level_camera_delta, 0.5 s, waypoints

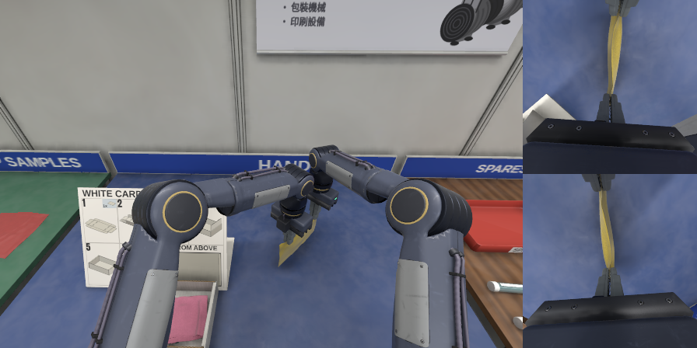R 174 596 559, 0 100 0, -73 0 68, 2. L 81 597 461, -1 100 0, 73 0 -69, 2. Base. Camera 1511, 0 61 79, 100 0 0

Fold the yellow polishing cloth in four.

R499500501500497500501 L502500498500498500498
